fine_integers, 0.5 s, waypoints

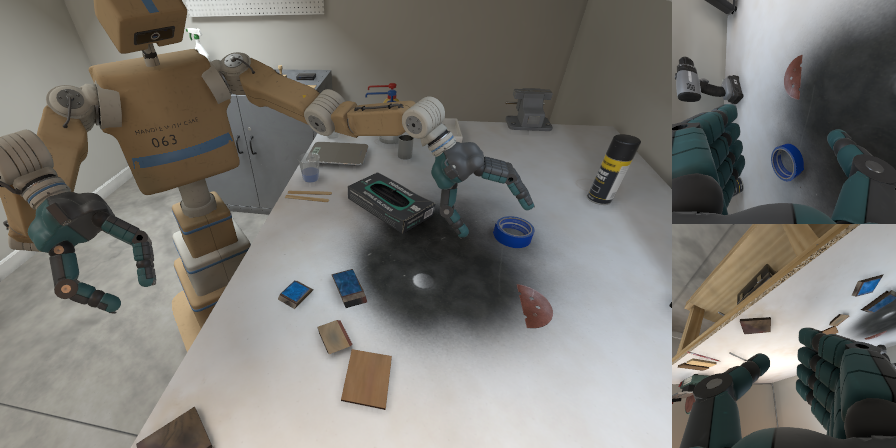R 699 -238 213, 62 25 -74, -17 97 19, 39, tips 0 -34 181, 43 31 184, 14 31 184, -14 31 184, -43 31 184. L 871 499 151, 65 26 -71, -48 -59 -65, 129, tips 0 79 180, 43 -76 184, 14 -76 184, -14 -76 184, -43 -76 184. Camera 1265 -153 660, -68 41 -61, 54 84 -5
69901,-23788,21343,-1326,24279,3077,3939,0,-3444,18090,4273,3075,18388,1424,3075,18388,-1424,3075,18388,-4273,3075,18388,87134,49910,15137,-22889,9870,-7258,12853,0,7868,18031,4273,-7564,18353,1425,-7564,18353,-1424,-7564,18353,-4273,-7564,18353

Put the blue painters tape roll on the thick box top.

69907,-23737,21346,-1318,24277,3095,3962,0,-3459,18082,4273,3053,18379,1424,3053,18379,-1424,3053,18379,-4273,3053,18379,87544,58221,14804,-23881,2879,-10703,12871,0,7902,18008,4273,-7525,18339,1424,-7525,18339,-1424,-7525,18339,-4273,-7525,18339
